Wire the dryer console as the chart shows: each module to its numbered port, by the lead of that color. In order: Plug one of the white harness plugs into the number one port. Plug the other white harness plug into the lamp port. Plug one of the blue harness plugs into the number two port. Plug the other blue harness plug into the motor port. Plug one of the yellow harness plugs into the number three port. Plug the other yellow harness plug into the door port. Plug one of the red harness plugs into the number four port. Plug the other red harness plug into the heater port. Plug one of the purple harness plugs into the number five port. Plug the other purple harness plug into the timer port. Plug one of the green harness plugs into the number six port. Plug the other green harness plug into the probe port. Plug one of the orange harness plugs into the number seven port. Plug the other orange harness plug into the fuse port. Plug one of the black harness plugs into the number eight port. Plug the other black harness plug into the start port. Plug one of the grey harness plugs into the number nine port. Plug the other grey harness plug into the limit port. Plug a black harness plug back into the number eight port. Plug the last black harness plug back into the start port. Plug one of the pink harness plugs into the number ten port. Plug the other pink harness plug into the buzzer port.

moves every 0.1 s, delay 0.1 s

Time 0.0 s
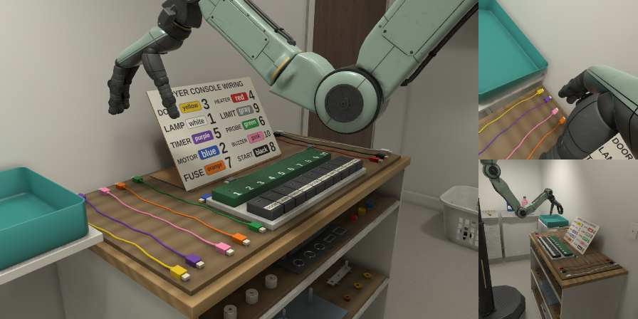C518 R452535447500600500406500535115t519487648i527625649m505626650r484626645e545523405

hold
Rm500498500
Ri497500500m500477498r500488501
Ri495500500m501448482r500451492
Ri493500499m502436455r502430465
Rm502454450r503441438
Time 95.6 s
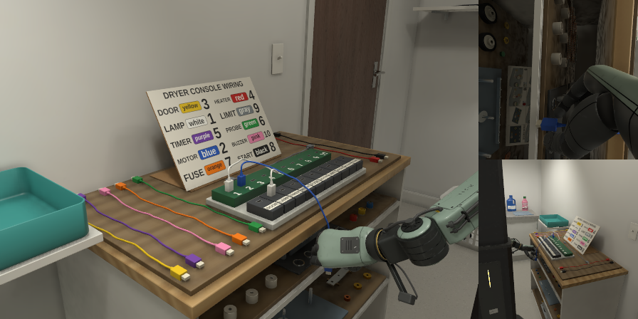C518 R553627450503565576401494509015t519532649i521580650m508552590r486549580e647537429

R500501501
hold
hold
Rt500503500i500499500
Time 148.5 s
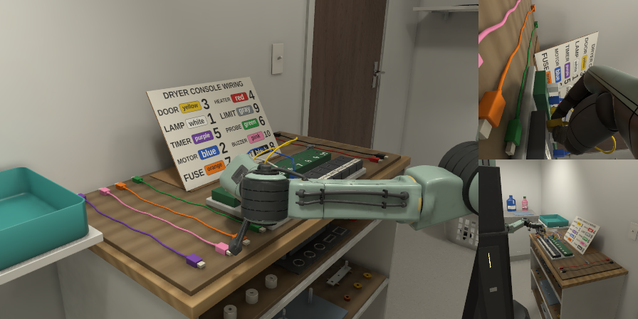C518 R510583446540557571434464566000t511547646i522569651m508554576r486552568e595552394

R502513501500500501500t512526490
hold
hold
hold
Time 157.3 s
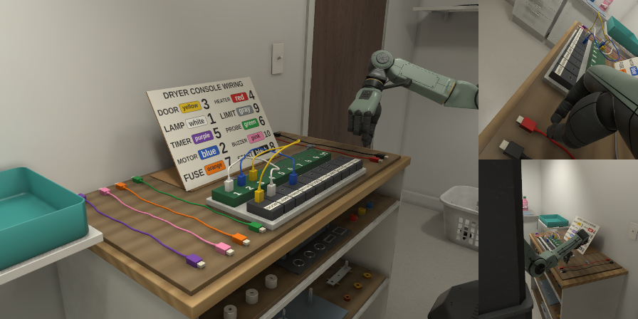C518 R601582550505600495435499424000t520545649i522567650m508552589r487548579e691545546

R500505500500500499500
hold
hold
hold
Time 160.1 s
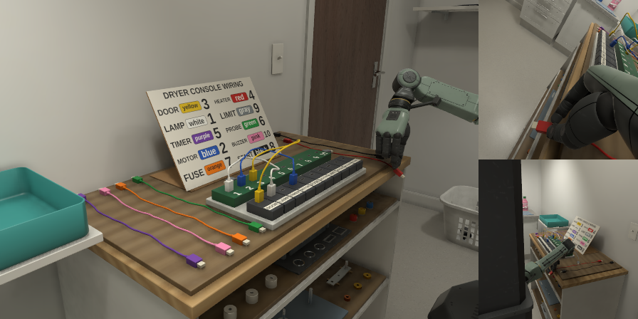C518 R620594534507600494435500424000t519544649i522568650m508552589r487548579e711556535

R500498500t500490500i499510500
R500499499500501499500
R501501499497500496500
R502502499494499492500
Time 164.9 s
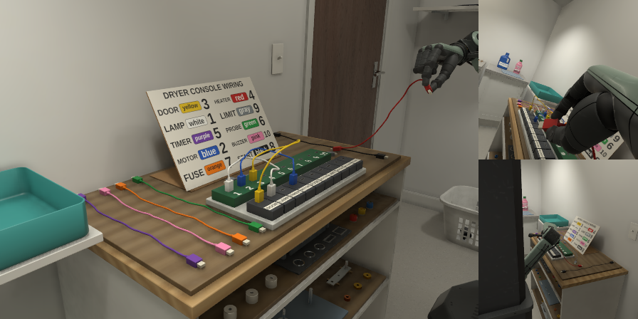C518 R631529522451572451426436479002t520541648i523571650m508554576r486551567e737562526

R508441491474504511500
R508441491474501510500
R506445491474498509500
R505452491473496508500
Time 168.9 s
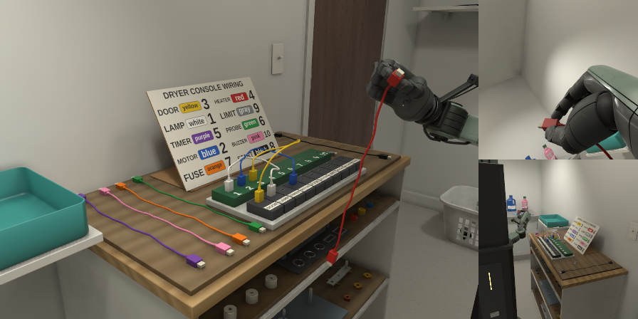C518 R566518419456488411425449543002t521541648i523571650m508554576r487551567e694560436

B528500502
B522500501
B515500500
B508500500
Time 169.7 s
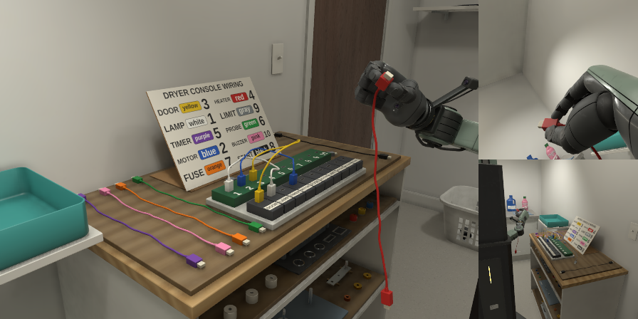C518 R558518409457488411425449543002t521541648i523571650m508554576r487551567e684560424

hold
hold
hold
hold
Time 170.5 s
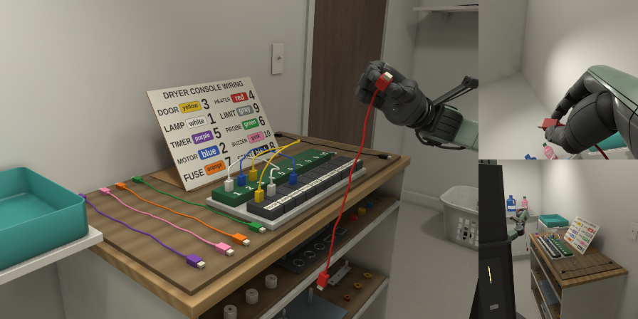C518 R559518411456491411425449543002t521541648i523571650m508554576r487551567e684560424

R510505539508509490500
R512507545508512487500
R512508547508513485500
R510508549509514484500
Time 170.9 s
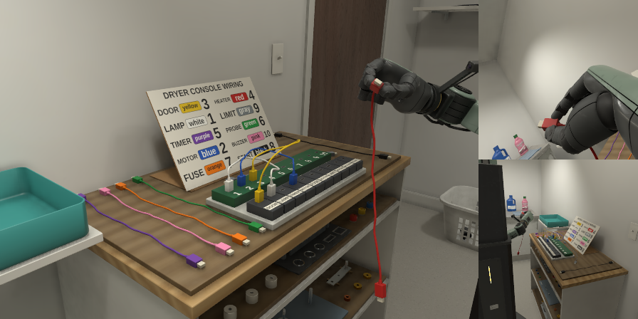C518 R563522429443509419424457549002t521541648i523571650m508554576r487551567e685559417

R507508551510516482500
R500509549513515484500
R491510542517511487500
R480511533522506491500
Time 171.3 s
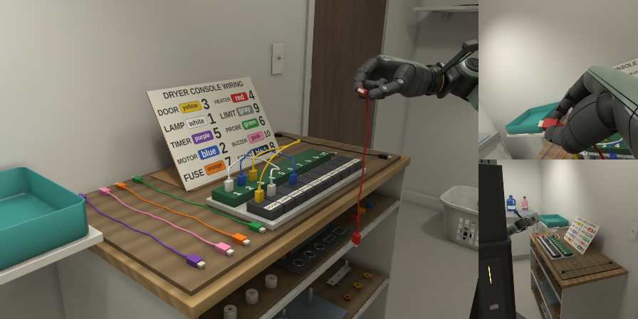C518 R564527451432536436427465559002t521541648i523571650m508554576r487551567e679560416

R471511526527501494500
R465511522530498496500
R463512520531496496500
R463513519531496496500
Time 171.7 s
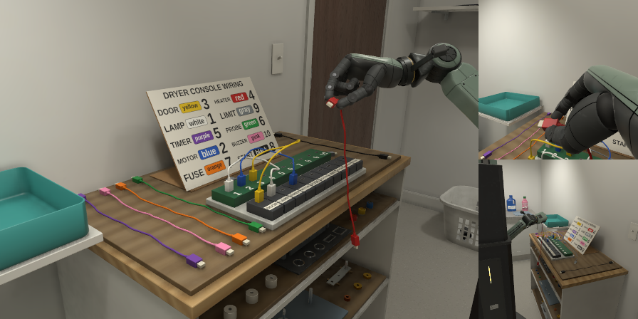C518 R551534464436564458424451542002t521541648i523571650m508554576r487551567e666562429

R462513520531496496500
R462514519531495495500
R462515518530494494500
R466517516530493493500
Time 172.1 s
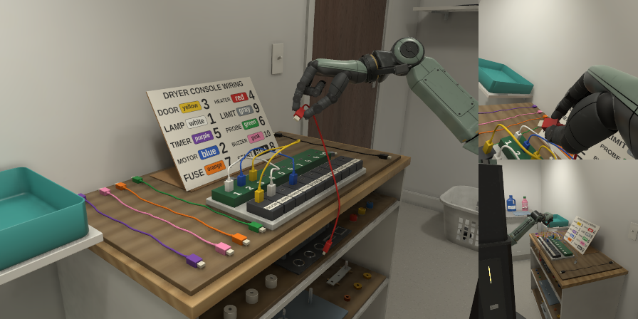C518 R535541474444582487418445511002t522541649i522571650m508554576r487551567e652560440

R473519513529491494500
R480521510528488495500
R486523506528486495500
R490525505527485495500
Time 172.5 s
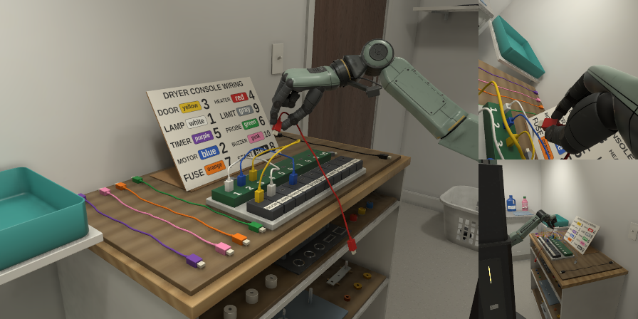C518 R524550481451586516414455475002t522541649i522571650m508554576r487551567e641558445

R491526505526484496500
R491527505523485496500
R492527505519487495500
R493526505514490495500
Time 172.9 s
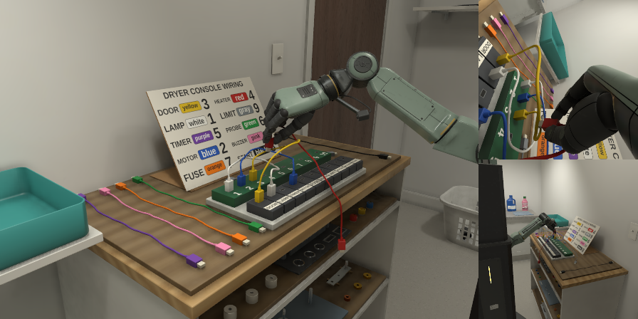C518 R520562484450579536421477443002t522541649i522571650m508554576r487551567e638557446

R494525504508493495500t502534486i505466484
R496522503503497496500
R497517502499500497500
R498512501499501497500
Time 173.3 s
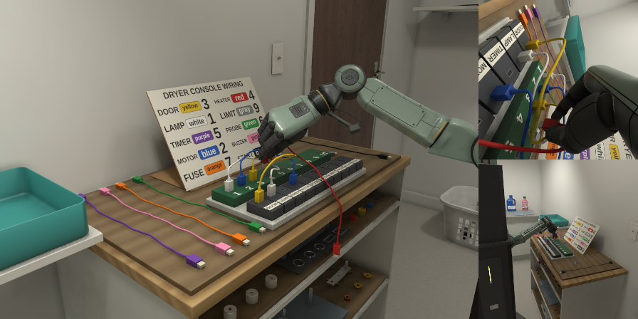C518 R518572486453578540425488434002t521541648i522571650m508554576r487551567e636556446

R499507500
R500504500499501500500
hold
R501500500500500500500
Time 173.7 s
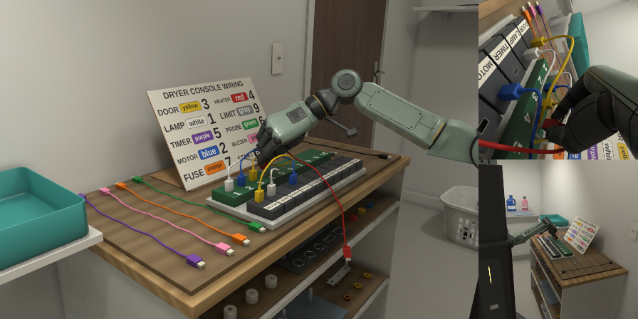C518 R517575486455580540424489436002t520541648i522571650m508554576r487551567e635556447

hold
hold
hold
hold
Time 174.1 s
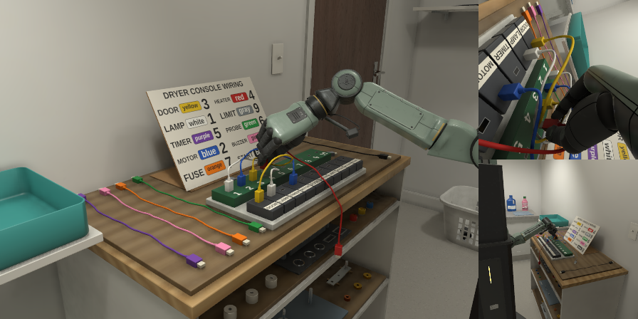C518 R517575486454580540424489435002t520541648i522571650m508554576r487551567e636556446

hold
hold
hold
hold
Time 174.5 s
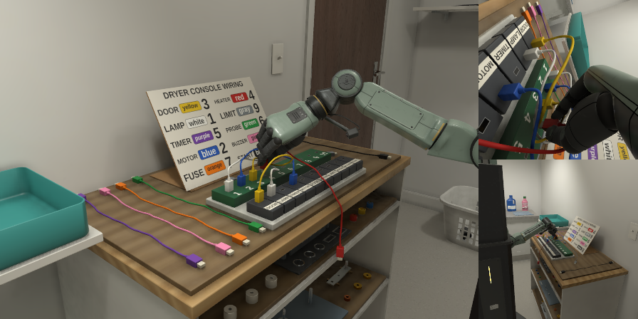C518 R517575486454580540424489435002t520541648i522571650m508554576r487551567e636556446

hold
hold
hold
hold
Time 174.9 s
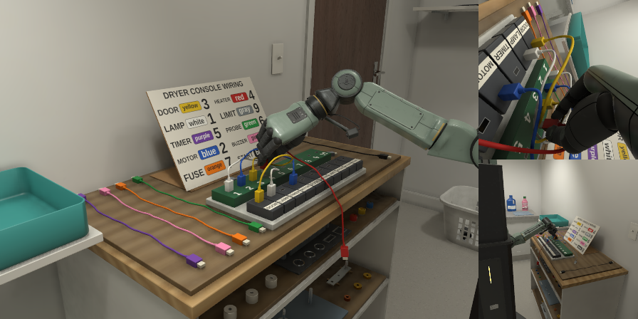C518 R517575486454580540424489435002t520541648i522571650m508554576r487551567e636556446

hold
hold
hold
hold
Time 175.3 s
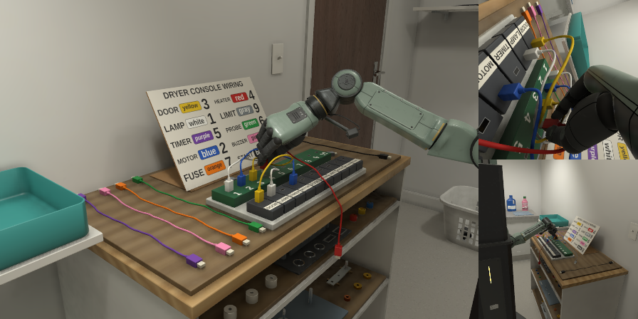C518 R517575486454580540424489435002t520541648i522571650m508554576r487551567e636556446

hold
hold
hold
hold
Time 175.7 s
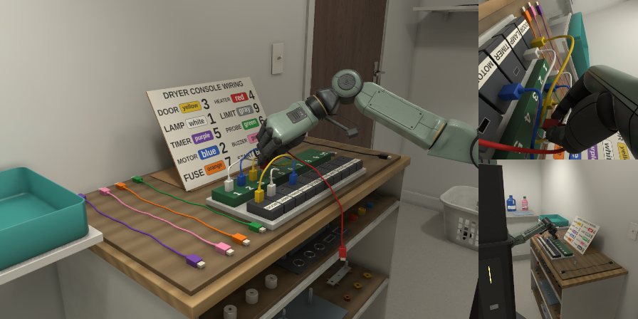C518 R517575486454580540424489435002t520541648i522571650m508554576r487551567e636556446

R500502499502497499500
R500503499504494498500
R500503499503495498500
R500503500
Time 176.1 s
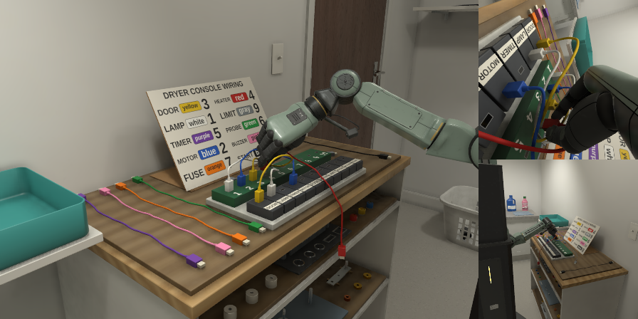C518 R517576486454579540428493431002t520541648i522571650m508554576r487551567e635556447

R500504500
R501504500500501500500
R500504500500502501500
R500504500499502502500
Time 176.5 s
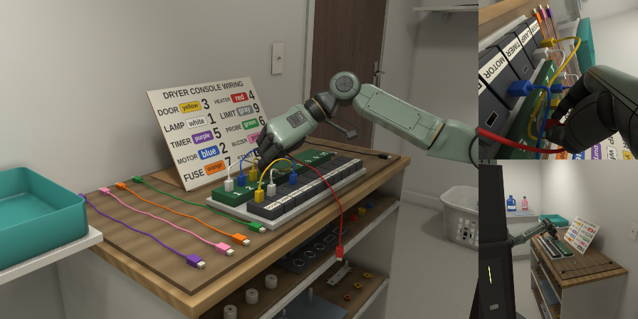C518 R517578486454579541428493431002t520541648i522571650m508554576r487551567e635556447

R501504500
hold
hold
hold
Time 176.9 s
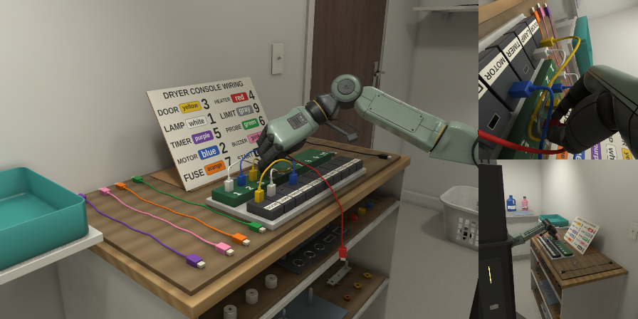C518 R517578486453579540427491432002t519542648i522571650m508554576r487551567e636556446

hold
hold
hold
hold
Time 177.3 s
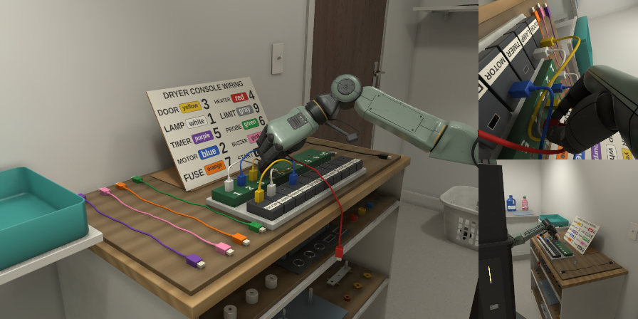C518 R517578486453579540427491432002t519542648i522571650m508554576r487551567e636556446

hold
hold
hold
hold
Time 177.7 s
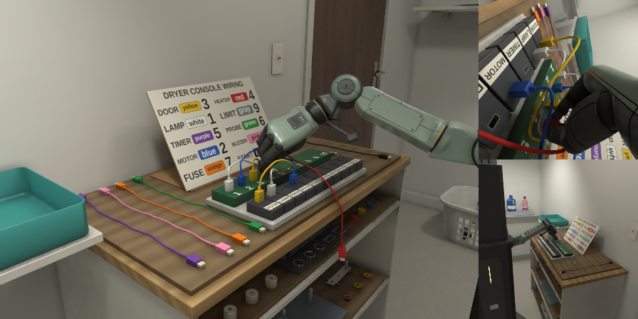C518 R517578486453579540427491432002t519542648i522571650m508554576r487551567e636556446

hold
hold
R500502501499501500500
R500503501
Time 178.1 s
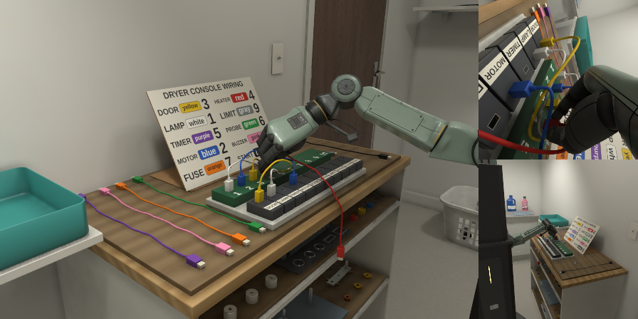C518 R517578486453579540427491432002t519542648i522571650m508554576r487551567e636556446

R500504501498501501500
R500506501498502501500
R500507501498502501500
R500508501498502501500
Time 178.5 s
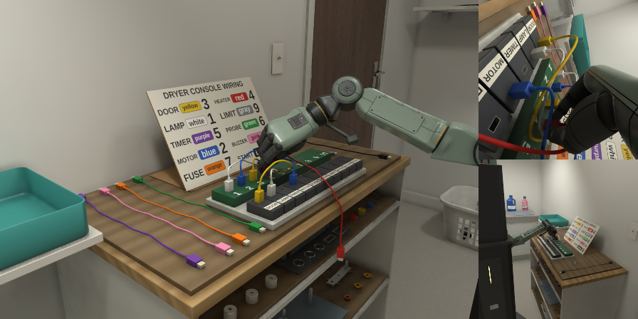C518 R517579486453579540425488435002t518542648i522572650m508554576r487551567e637556446

R500509502498502501500
R500508502
hold
hold
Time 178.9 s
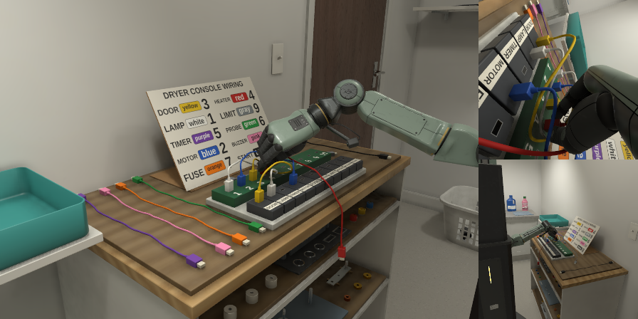C518 R517579486452578539424485436001t517542648i522572650m508554576r487551567e638557445

hold
hold
hold
hold
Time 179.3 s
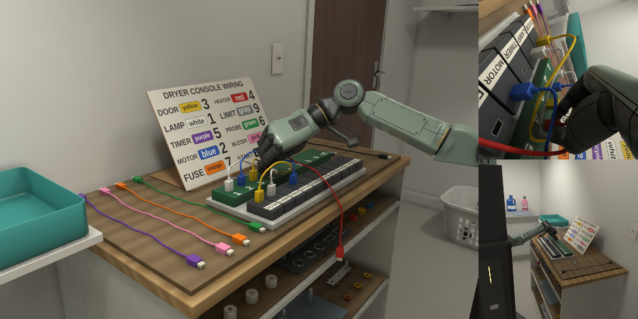C518 R517579486452578539424485436001t516542648i522572650m508554576r487551567e638557445

hold
hold
hold
hold
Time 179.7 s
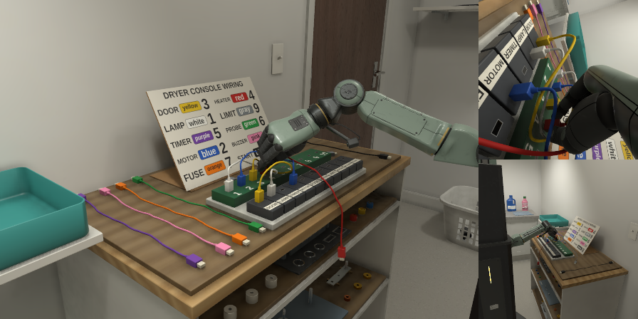C518 R517579486452578539424485436001t516542648i522572650m508554576r487551567e638557445

hold
hold
hold
hold
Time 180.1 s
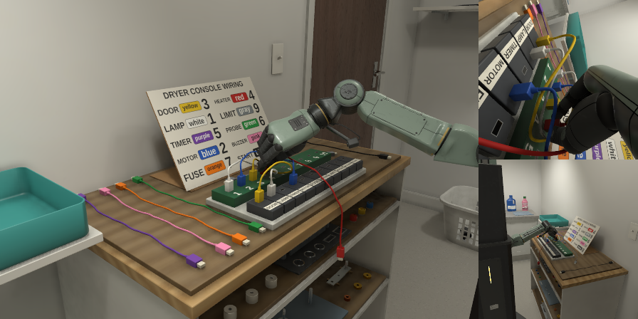C518 R517579486452578539424485436001t516542648i522572650m508554576r487551567e638557445

R500509502499500501500
R501510502499500503500
R501511502499500502500
R500513502499500501500
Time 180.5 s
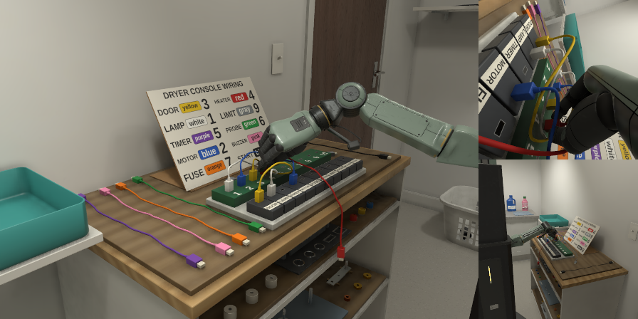C518 R518580486449577538425481437001t516543648i522572651m508554576r487551567e639557445

R500514502499500501500
R500515503
R499517503499500500500
R499517503498500500500
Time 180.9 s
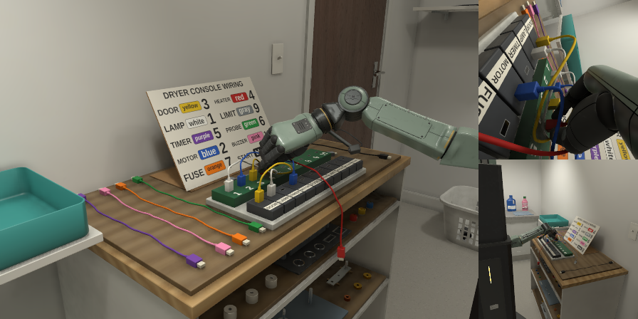C518 R518580486446576537426478437000t514544647i522572651m508554576r487551567e641558444

R499514503
hold
hold
hold
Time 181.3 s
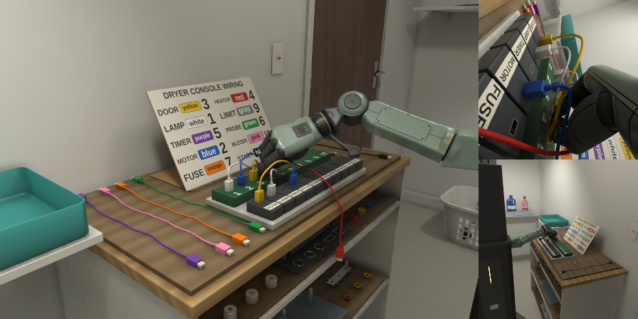C518 R518583486446576536426477437000t511544647i523572651m508554576r487551567e641558444

hold
R500503501t511530488
R500498501t510520493i503475490m500500503r500499503
R500497501t509503499i500493497m500498509r500497508
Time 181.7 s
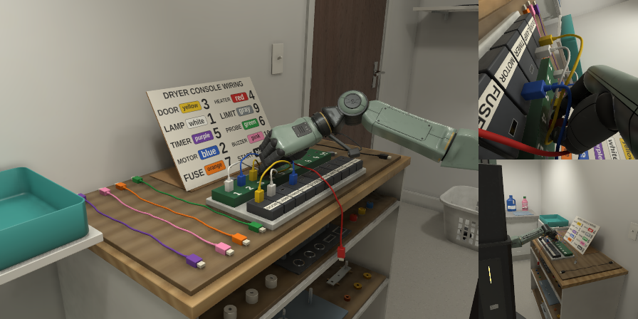C518 R518582486446576536426477437000t512544647i523572651m508554576r487551567e641558444

Rt507492501i498504499m500500510r500498508
Rt507492501i498506499r500499507
Rt506493501i498506500m500500503r500500506
R502499499t504494501m499500503
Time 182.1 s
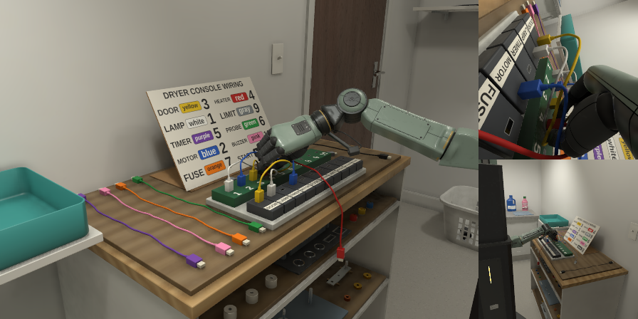C518 R518581486446576536426478437008t518537648i521576650m508553586r487549577e641558445

R504496497501500501500i500501500
R507491495502500502500t503496501i500499500m500500502
R510484493503501504500t501498501
R513475491504501506500
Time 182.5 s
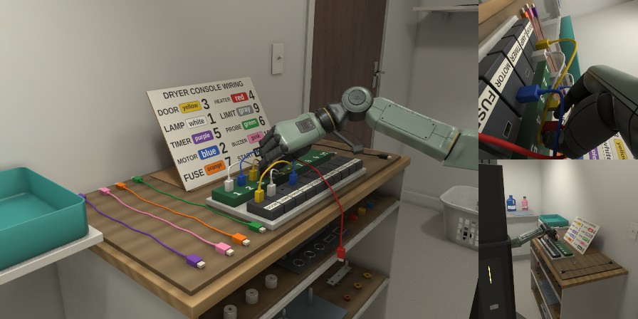C518 R520578485445574538426477437014t522533649i521578650m508553589r487549580e643558443

R517468488505502508500t499500500m500500501
R520465486506504509500t499501500
R523467485506505508500t498502499
R528479483505505506500t498502499
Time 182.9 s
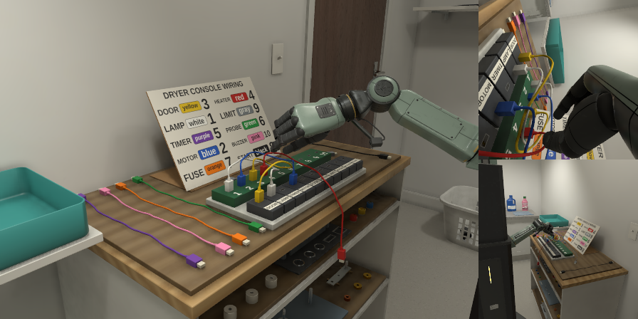C518 R528564480439564546426474438013t521533649i521577650m508553590r487549580e653561437

R534494481503505503500
R541510479502505500500t499501500
R545523477501504497500
R548530477500504495500
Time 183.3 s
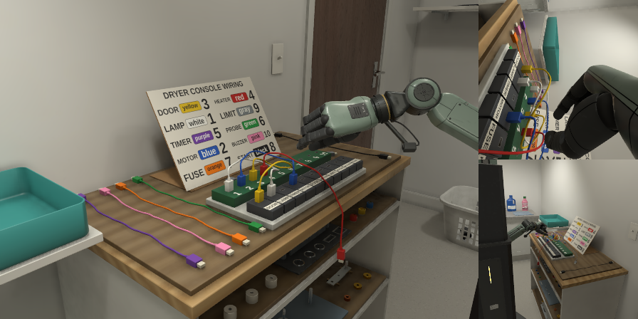C518 R544563471441560553422474443011t519535648i521577650m508553590r487549580e670562427

R548532477500504493500
R546532478500503492500
R543533479500502492500
R536536482500501492500
